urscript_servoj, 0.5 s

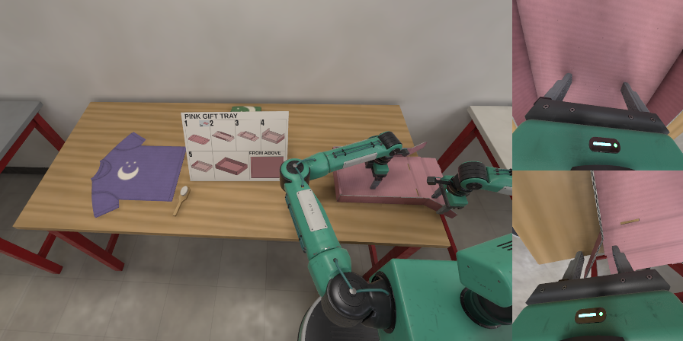R joints 93 51 -92 127 88 -89 -13, 460 -196 842, 6 -1 -100, 100 -2 6, 56. L joints 86 19 -87 89 86 -91 -20, 600 20 815, 0 0 -100, -100 0 0, 96. Torso joints 484. Base. Camera -63 437 1777, 58 6 -81, 5 -100 -4
servoj([1.6168, 0.8896, -1.6030, 2.2143, 1.5399, -1.5482, -0.2287]) # right
rq_move(126) # right
servoj([1.4957, 0.3331, -1.5210, 1.5577, 1.4998, -1.5894, -0.3504]) # left
rq_move(33) # left
set_torso([0.484])
set_base([0.000, 0.000, 0.0000])

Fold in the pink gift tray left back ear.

servoj([1.6027, 0.9147, -1.6163, 2.1240, 1.5232, -1.5295, -0.3433]) # right
servoj([1.4756, 0.3326, -1.5340, 1.5541, 1.4845, -1.5690, -0.3527]) # left
set_torso([0.486])
